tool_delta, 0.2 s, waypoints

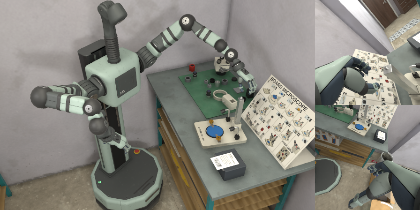R -215 955 884, -32 88 36, 93 35 -3, 81, tips 13 -10 103, 18 89 104, 3 90 105, -11 90 102. L 424 947 1230, 12 97 -23, -64 25 73, 38, tips 13 -14 104, 17 -65 105, 4 -64 105, -10 -64 102. Base. Camera 1209, -2 64 77, 100 4 0

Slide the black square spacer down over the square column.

R500500500500500500500t500500500i500500500m500500500r500500500 L486515508501495503508t500504500i500496500m499495500r500495500 B500500500
